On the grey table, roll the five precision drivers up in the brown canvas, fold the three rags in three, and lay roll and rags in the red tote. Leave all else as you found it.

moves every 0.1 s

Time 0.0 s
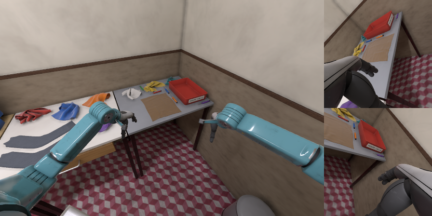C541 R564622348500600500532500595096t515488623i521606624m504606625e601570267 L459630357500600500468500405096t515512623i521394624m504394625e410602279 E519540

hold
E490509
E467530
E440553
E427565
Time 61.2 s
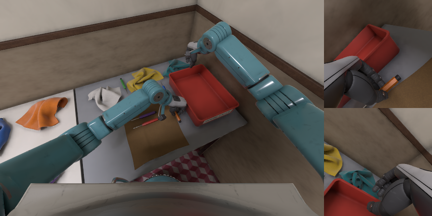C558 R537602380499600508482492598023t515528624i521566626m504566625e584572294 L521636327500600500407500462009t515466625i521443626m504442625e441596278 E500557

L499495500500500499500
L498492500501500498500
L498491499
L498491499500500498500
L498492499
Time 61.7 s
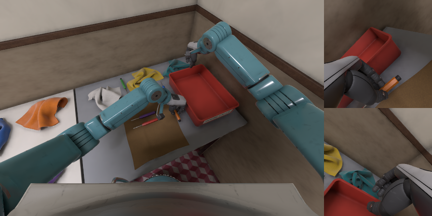C558 R537602380499600508482492598023t515528624i521566626m504566625e584572294 L520633326503600501407503463009t515466625i521443626m504442625e439596278 E500557

L496494499500497499500
L494495499500494500500
L491494499500490500500
L489493498500488500500
L488493498500486500500
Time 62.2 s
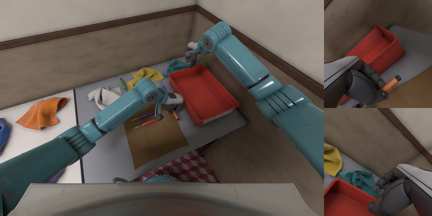C558 R537602380499600508482492598023t515528624i521566626m504566625e584572294 L516629326503600501413504451009t515466625i521443626m504442625e435597275 E500557

L486493498500485500500
L486494498500484500500
L487495498500484500500
L487498498500484500500
L487500497500484501500
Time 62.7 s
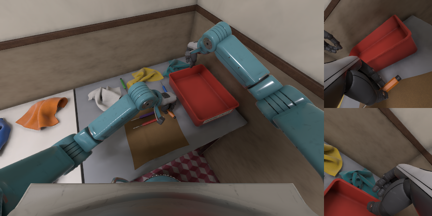C558 R537602380499600508482492598023t515528624i521566626m504566625e584572294 L510626325503600502429504430009t515466625i521443626m504442625e433601269 E500557

L487500497500484501500
L488500497500484500500e499504491
L488500498500484500500e495501495
L488500498500484500500e497501496
L489501497499484501500
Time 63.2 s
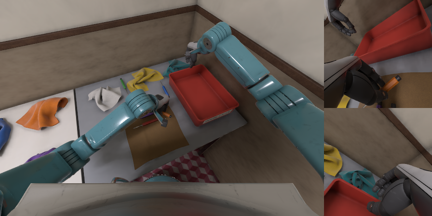C558 R537603380499600508482492598023t515528624i521566626m504566625e584572294 L503627324502600503455504411009t515466625i521443626m504442625e431603265 E500557

L489501497499484501500
L489500498500484500500
L488500498500484500500
L489500498500484500500
L489500498499484500500
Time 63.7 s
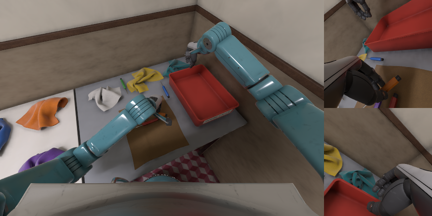C558 R537603380499600508482492598023t515528624i521566626m504566625e584572294 L496627322501600503484503401009t515466625i521443626m504442625e434606260 E500557

L490501497499484501500
L489500498499484501500
L490501498499484500500
L490501498500484500500
L490501497500484501500
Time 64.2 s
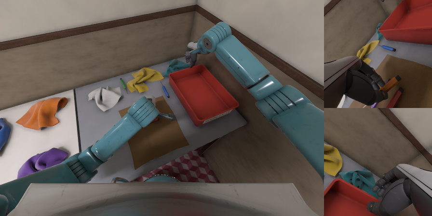C558 R537603380499600508482492598023t515528624i521566626m504566625e584572294 L491627321501600501513501401009t515466625i521443626m504442625e438608257 E500557

L491500497499484500500e507501499
L492501498499485500500
L492501499499487501500
L494501498499490501500
L496500499500492500500
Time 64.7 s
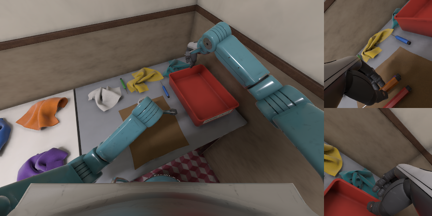C558 R537602380499600508482492598023t515528624i521566626m504566625e584572294 L487627320500600500536500407009t515466625i521443626m504442625e442608256 E500557

hold
L499500500
hold
hold
L500502500
L500504501
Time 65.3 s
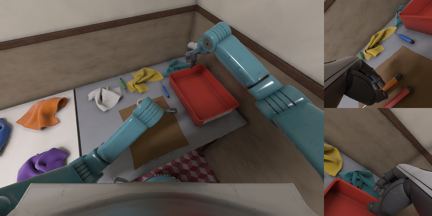C558 R537602380499600508482492598023t515528624i521566626m504566625e584572294 L486627320500600500541500409009t515466625i521443626m504442625e443609256 E500557

L500506501
L500508501
L499509501
L499508500
L499507500
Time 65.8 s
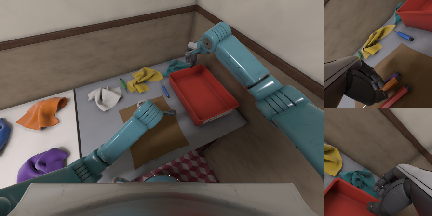C558 R537602380499600508482492598023t515528624i521566626m504566625e584572294 L486631320500600500541500409009t515466625i521443626m504442625e442609254 E500557

L500506501
hold
hold
hold
Lt500495499i500503499m500502500
